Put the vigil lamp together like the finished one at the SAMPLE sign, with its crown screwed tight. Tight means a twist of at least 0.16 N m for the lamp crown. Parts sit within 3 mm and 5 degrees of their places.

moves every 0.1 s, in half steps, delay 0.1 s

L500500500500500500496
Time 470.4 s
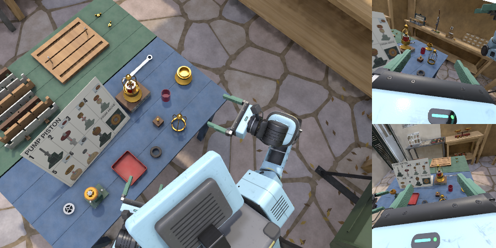C571 R544743348416530546547497588110e629788349 L485784290526507596597495475110e463845195

R487512502499500499500 L482502505496494499500
R468530506496500496500 L456504517486486498489
R449546508494500492500 L432504522477478496500
R437558510494500492500 L419506521474472496500
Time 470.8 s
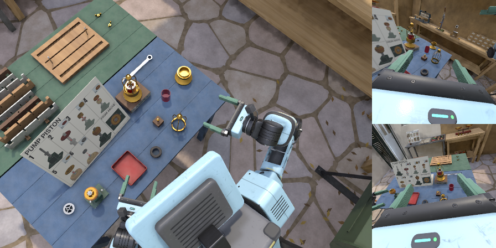C571 R540747349417533545547498588110e629788349 L478785292519513597598492482099e462843197

R433564509492502490500e482492511 L414508514471470496493
R428568511489502488500e432522528 L413512492469470496500
R423568514488500486500e408538530 L412518466467468495494
R434558519483508480500e395528530 L425536449466466493500
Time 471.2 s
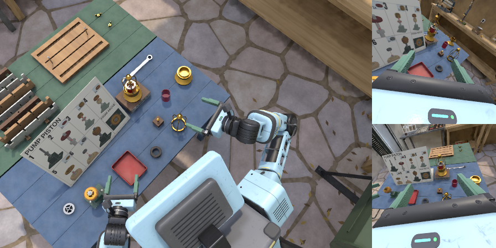C571 R525762352420542543548500588110e623788352 L460787293498534594599488506086e453835203

R464536525476520467500 L453558439464464495493e476486467
R485516519472528462500e402456525 L477578433464462495500e470480446
R493506510474534463500e419430518 L489592428460460494493e460470431
R492504503480530469500e437430510 L493598430460462494500e458462436
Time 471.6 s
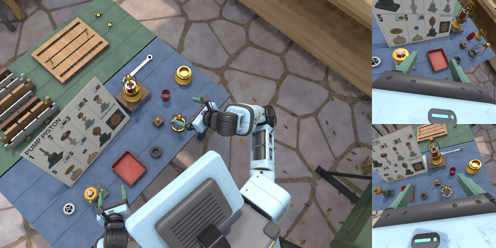C571 R517769356440567544562503579110e601787358 L450801280476559577592489537073e446831196

R487504499486522477500e455446505 L497594435464464495500e463460445
R489506498491514486500e472468502 L498580445470470495500e472466459
L501554460480480495500e480472474
L502532477489490498500e488484486
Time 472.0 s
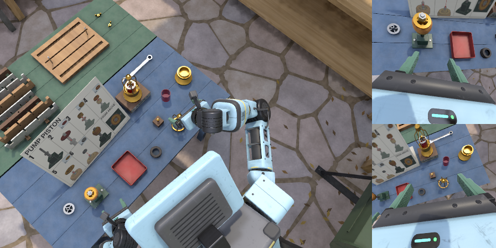C571 R515770356458579545573500568110e591775360 L449819267462576553580498560072e438823183

L502512491494496500497e494492497
L501502499499500499497
hold
hold
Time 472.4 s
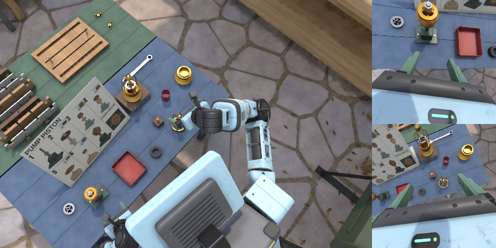C571 R515770356458579545573500568110e591775360 L449822265461578550578500562069e437820182

hold
L485498484500502500500e490482467
L468500463500506500494e482460424
L449500443500508500500e490450386
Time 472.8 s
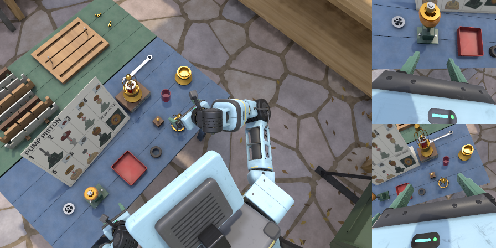C571 R515770357458579545573500569110e591775360 L447822263462578550579500561063e436819179

L436500434501510501495e505444362
L419500438501514501500e517434365
L404500451501514501495
L395502476501514501500
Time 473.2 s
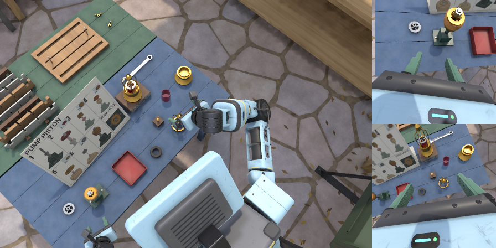C571 R515770356458579545573500569110e591775360 L432822250466577553584500554053e436807152

L393508503501514501495
L398520532501514501500
L412530553501512501496
L428534559501512501500
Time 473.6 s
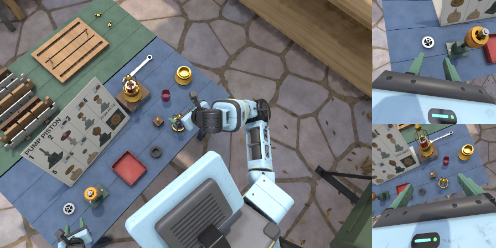C571 R515770356458579545573500569110e591775360 L409825253471576558589500545044e437802146

L445530558501510501500
L463524544500506500500
L478516531500504500500
L490508518
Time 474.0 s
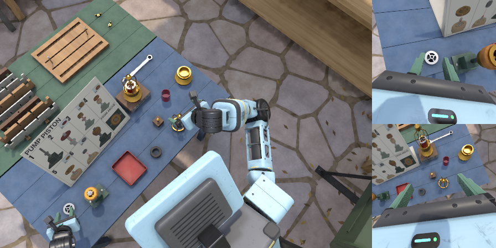C571 R515770356458579545573500569110e591775360 L398831264475576560592499539044e434809158

hold
hold
hold
L499522504
L498542509500500500496
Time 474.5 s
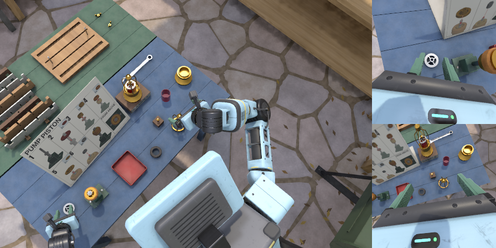C571 R515770356458579545573500569110e591775360 L398832265475576560592500538044e434810161

L496548510
L495544509500500503489
L498538509
L496528507
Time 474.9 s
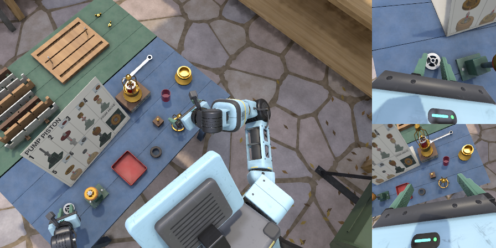C571 R515770356458579545573500569110e591775360 L397841267475576560592500538031e435813162

L497514506
hold
hold
L501500499500500500478
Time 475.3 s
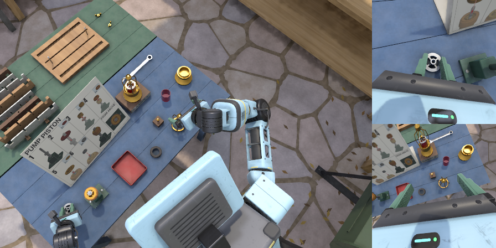C571 R515770356458579545573500569110e591775360 L396845268475576560592500538031e436815163

hold
hold
hold
hold
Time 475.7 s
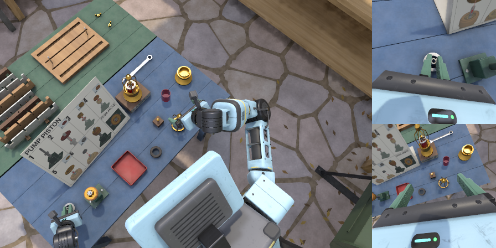C571 R515770356458579545573500569110e591775360 L396845268475576560592500538013e436815163

L500500500500500500495
L500500500500500500504
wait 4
L503476503
L510448507
L519418512
L526402516
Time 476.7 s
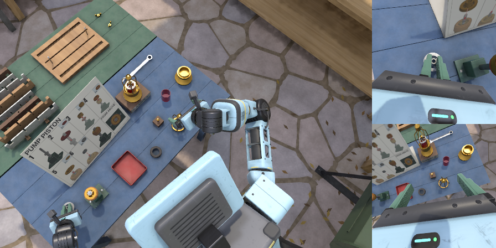C571 R515770356458579545573500569110e591775360 L398837269474576560592501538013e435814164

L531392520e476462527
L532388521
L532386521
L534386519501500499500
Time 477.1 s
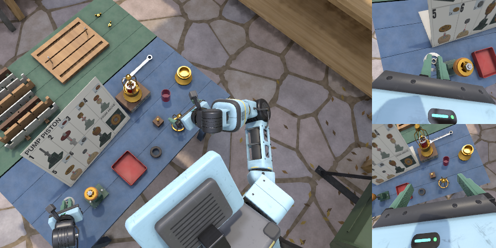C571 R515770356458579545573500569110e591775360 L405813273474575560592501538013e430806169

L538388523
L545392527
L557402535499498499500
L570416542
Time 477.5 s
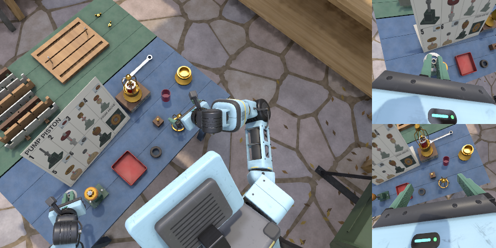C571 R515770356458579545573500569110e591775360 L414789278475575561592500539013e426796181

L585448552500500500500
L597480557
L604504561
L601516561e512482565
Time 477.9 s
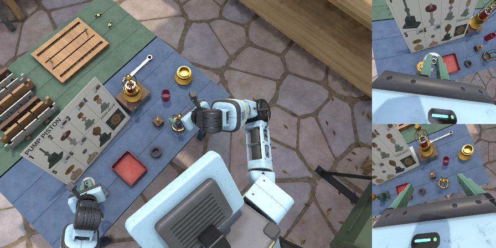C571 R515770356458579545573500569110e591775360 L433780289474576560592500539013e426789199

L591526555e513482555
L576528544
L557522532
L537516522
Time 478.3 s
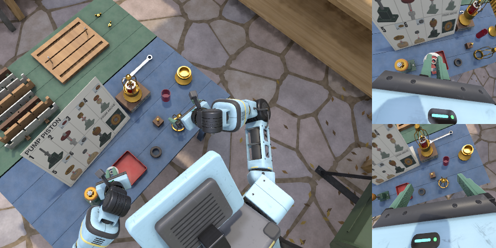C571 R515770356458579545573500569110e591775360 L452786300474576560592500539013e430787212

L518508510
hold
hold
L500500500
B501498499
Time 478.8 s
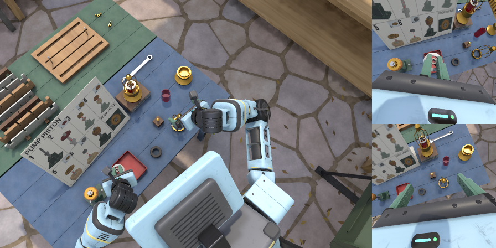C571 R515770356458579545573500569110e591775360 L456787301475576560592500539013e431788216

B503494498
B506490497
B508487496
B510483495
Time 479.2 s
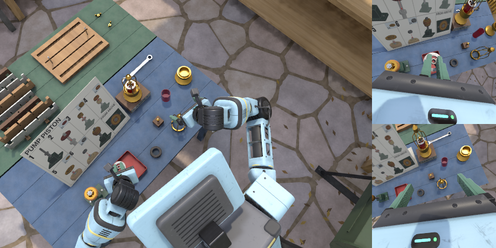C571 R517770360458579545573500568110e592775362 L457787305475576560592500538013e432788219

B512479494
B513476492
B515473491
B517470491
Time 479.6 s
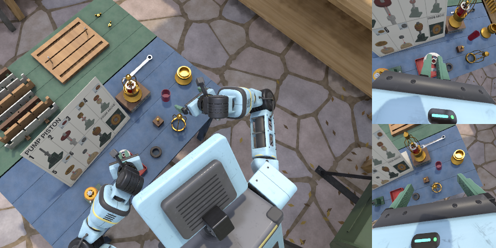C571 R522770371459579546575500566110e597775371 L461787318476576561593500536013e434788231

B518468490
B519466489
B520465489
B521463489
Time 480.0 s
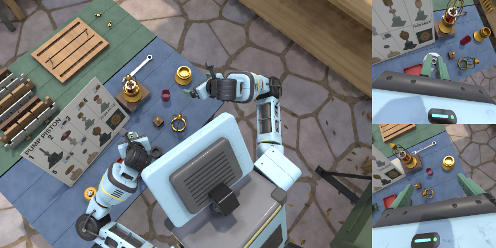C571 R531770389461579547577500564110e605775386 L468787338478576562594500533013e438788251

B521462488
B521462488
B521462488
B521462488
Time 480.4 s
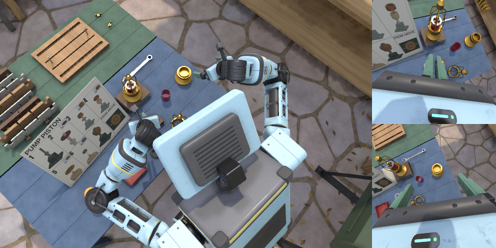C571 R541770408462579549579500561110e615775403 L477787359480576562595500530007e443788274

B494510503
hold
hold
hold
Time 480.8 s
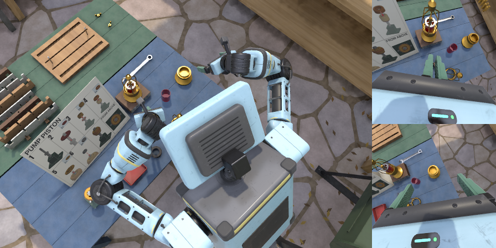C571 R542769408462579549579500562110e618775406 L478787359480576562595500530007e446788278

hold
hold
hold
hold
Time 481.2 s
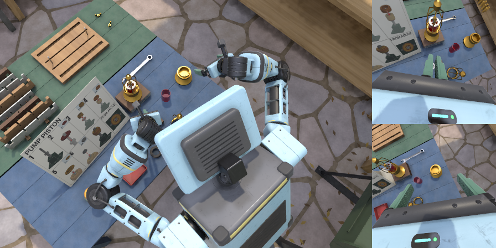C571 R541770409462579548579500561110e616775404 L477787360480576562595500530007e444788276

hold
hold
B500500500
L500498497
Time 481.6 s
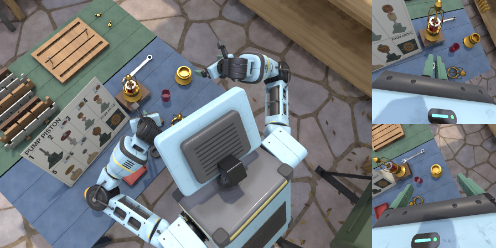C571 R541770408462579549579500561110e616775404 L476787359480576562595500530007e444788276

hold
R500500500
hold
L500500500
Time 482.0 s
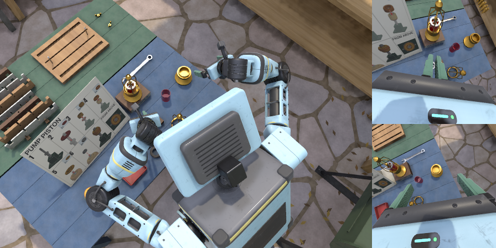C571 R541770408462579549579500561110e616775404 L476787359480576562595500530007e444788276

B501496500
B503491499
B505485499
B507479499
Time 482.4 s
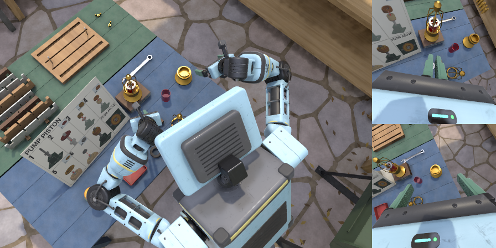C571 R542769409462579549579500561110e617775406 L477787361481576563595500530007e445788277

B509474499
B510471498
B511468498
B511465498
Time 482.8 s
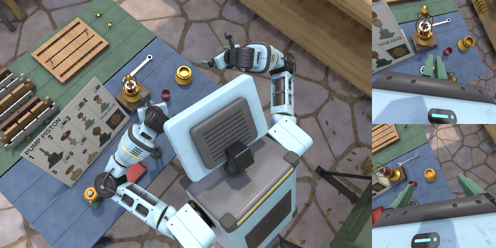C571 R548770421463579549579500561110e623775415 L484787372481576563596500529007e450788288

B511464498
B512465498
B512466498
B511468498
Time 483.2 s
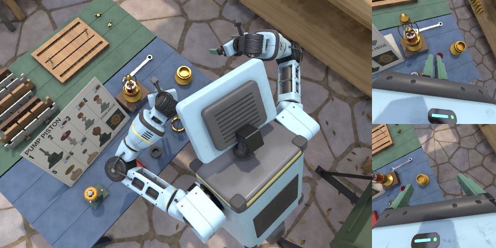C571 R558770435463579549580500560110e632775429 L492787387481576563596500529007e458788303

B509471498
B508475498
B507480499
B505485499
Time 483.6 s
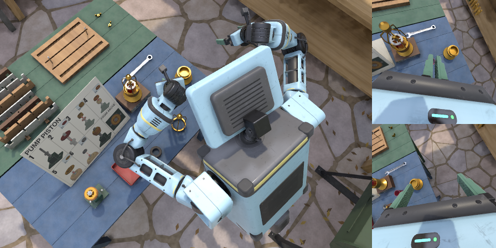C571 R565770447463579549580500560110e639775441 L499787399481576563596500528007e465788316

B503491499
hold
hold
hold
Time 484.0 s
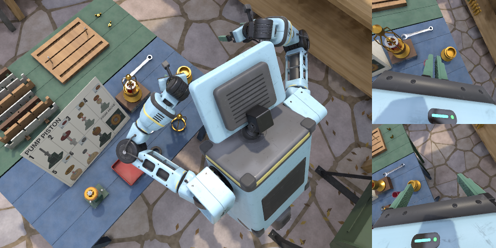C571 R567770450463579549580500560110e642775445 L501787402482576563596500528007e467788320

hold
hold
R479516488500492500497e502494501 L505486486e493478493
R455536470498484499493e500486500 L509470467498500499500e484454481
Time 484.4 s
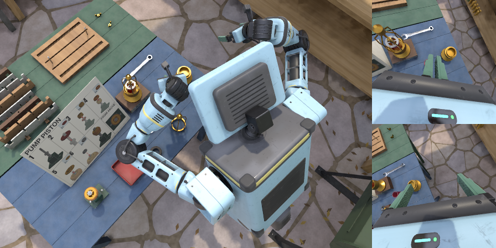C571 R566770449463579549580500560108e642775445 L501787402482576563596500528007e467788320

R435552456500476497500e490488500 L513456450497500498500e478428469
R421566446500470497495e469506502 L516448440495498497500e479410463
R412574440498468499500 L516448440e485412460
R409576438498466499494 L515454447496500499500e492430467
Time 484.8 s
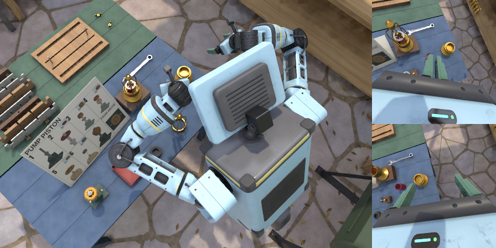C571 R551783440456580541567499574098e638774445 L504777390482577561596500529007e463773314

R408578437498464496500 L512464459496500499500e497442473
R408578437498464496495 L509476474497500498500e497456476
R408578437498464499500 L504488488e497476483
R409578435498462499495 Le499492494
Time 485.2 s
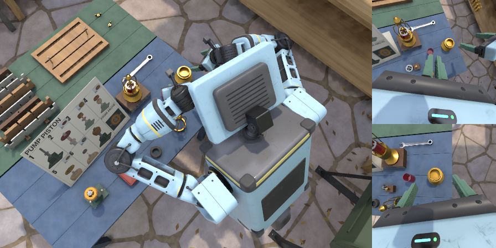C571 R530799426449582527545499589087e624782445 L506770383482579559596500529007e461760307

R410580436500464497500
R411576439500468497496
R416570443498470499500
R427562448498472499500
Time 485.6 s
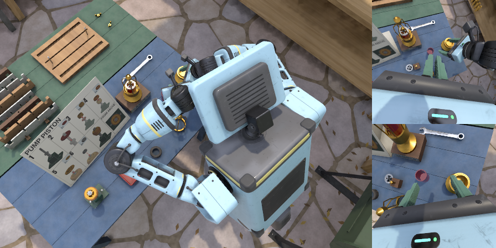C571 R511816412446583512520499598078e608791440 L506770383482579559596500529007e461759306

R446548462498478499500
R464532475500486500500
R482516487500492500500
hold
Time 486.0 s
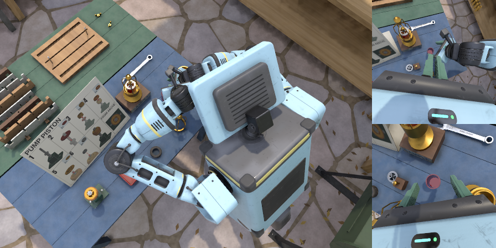C571 R500825405445584504506500600078e599796435 L506770383482579559596500529007e461759306

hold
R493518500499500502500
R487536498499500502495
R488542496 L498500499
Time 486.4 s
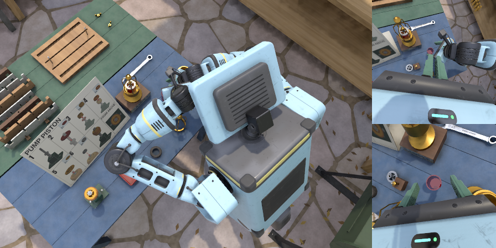C571 R499828405445583503505500600078e598797434 L506770383482579559596500529007e461759306

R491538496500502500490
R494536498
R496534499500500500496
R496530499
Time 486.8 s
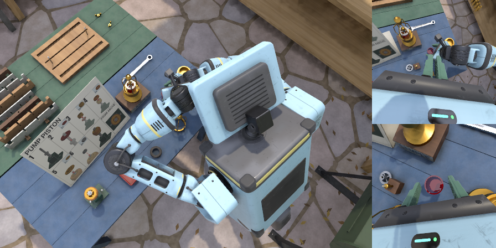C571 R497837404445583503506500600064e597802433 L506770382482579559596500529007e461759306

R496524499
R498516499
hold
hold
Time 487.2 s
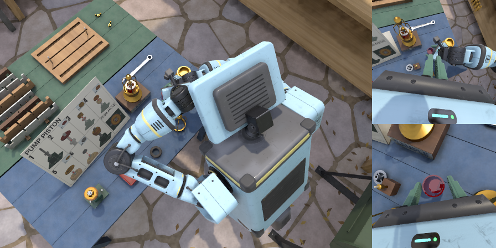C571 R496841404445583503506500600064e597805431 L506770382482579559596500529007e461759306

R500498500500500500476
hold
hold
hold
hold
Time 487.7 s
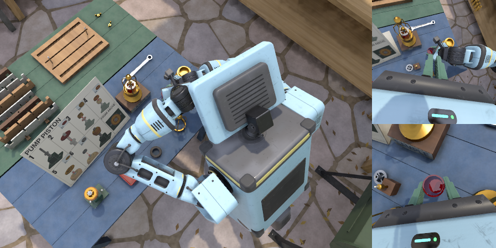C571 R496841404445583503506500600046e597805432 L506770382482579559596500529007e461759306

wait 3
R505478503500504500500 L492522494500504500506
R509452509500508500500 L482548484500510500500
R517430514500516500500 L469574475502516501500
R528414520500524500500e506456519 L462592471503522500504
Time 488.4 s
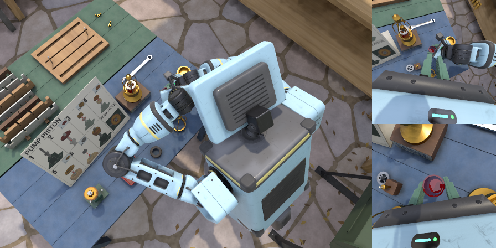C571 R497836405445583505509500600046e597803432 L504775381484579559597500526013e459764303

R541406529500532500500e509450521 L460602467503524500500
R551410539500536500500e517452522 L459606464502526501505
R568440549500536500500 L458606463502526501500
R582474558500532500500 L457608464502526501504
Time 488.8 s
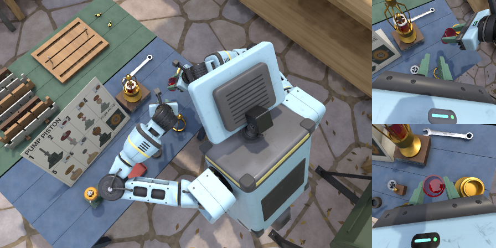C571 R506817411447583517530500595046e600793437 L495796374495578563600500508022e455780282

R578508556498528499500 L457608464500524500500
R565530546498524499500 L457606464500524500503
R547534534501518498500 L461598465502522501500e521512426
R531524522501512498500 L465586470502520501500e516504443
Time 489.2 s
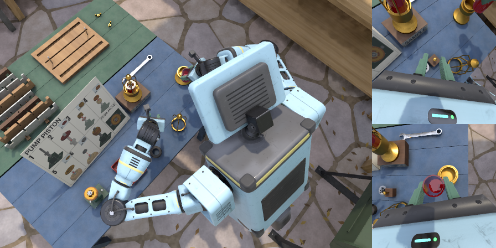C571 R522816422451583527550501587046e614794441 L486820367507577563599500489029e458790260

R515512510 L475564477500514500500
R505506503500502500500 L483542486500510500500
L492520494
R500500500 L497506498
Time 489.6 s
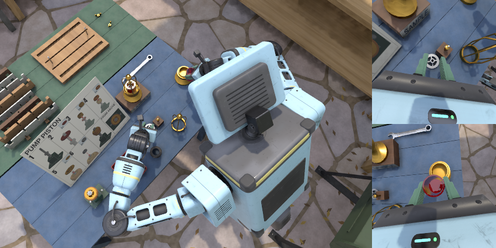C571 R526820424453583530555500584046e618795442 L480834362514577563597500478029e461791251

hold
hold
R490502515 L502516504
R479504529 L504532508
R475506536 L506536509
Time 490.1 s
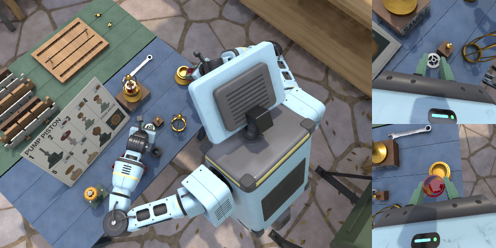C571 R525820426453583530555500584046e618795441 L480836362514577562597500477029e461791251

R475506536 L506530509
R478504531 L505526506
R484504523 L504522505500500500479
R491506513
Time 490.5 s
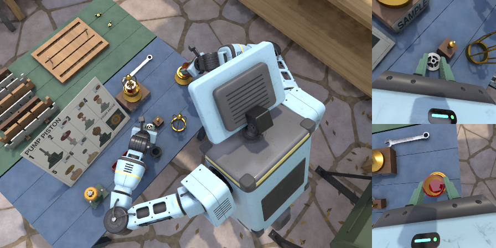C571 R520821433454583530555500584046e616795441 L481843364514577562597500477029e461795253

R498510503 L500504500
R500512500
R501514498
R500516500
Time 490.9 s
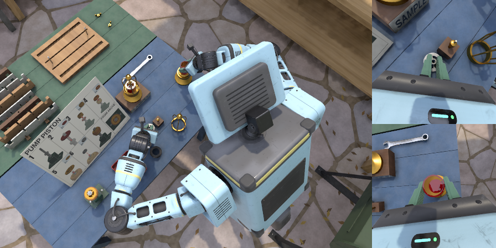C571 R519823435453583530555500584046e616796441 L481845364515577562597500477012e461796254

R500518500
R500520500
R501520498
R501512498
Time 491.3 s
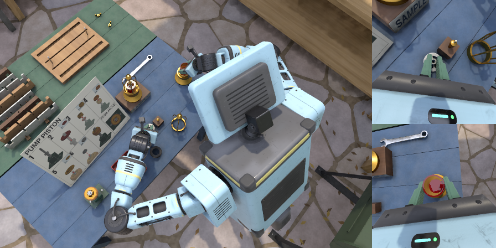C571 R519827435453583530555500584046e616798440 L481845364515577562597500477012e461796254

hold
R500502500
hold
R500502500500500500524 L502498501
R500500500 L502478501
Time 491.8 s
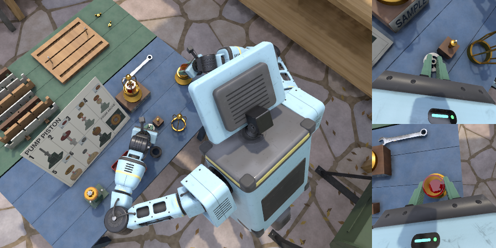C571 R519828435453583530555500584046e617799440 L481845364515577562597500477012e461796254

L500452503
L506438512501498498500
R500494500 L513432526501494498500
R500478500e497482505 L523422543500492500500e482488553
